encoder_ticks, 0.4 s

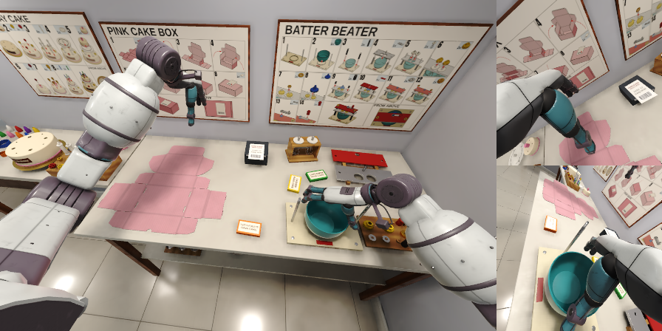R joints 13 49 -17 118 67 -68 -30, 497 -240 108, 2 0 -100, 49 87 1, 119, tips 22 -36 139, 30 152 138, 6 152 139. L joints 53 39 -26 103 39 -92 28, 743 286 348, 0 0 -100, -100 0 0, 119, tips 21 13 152, 30 -130 154, 6 -130 154. Torso joints 568. Base. Camera 107 9 748, 68 8 -73, 12 -99 0
2196,2602,1853,3393,2810,1270,1705,119,22,-36,139,30,152,138,6,152,139,2652,2488,1749,3218,2488,996,2371,119,21,13,152,30,-130,154,6,-130,154,568,0,0,2048

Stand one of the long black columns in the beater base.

2208,2608,1865,3411,2822,1245,1723,119,22,-36,139,29,152,138,6,152,139,2649,2488,1748,3216,2487,997,2371,119,21,13,152,30,-130,154,6,-130,154,569,0,0,2048
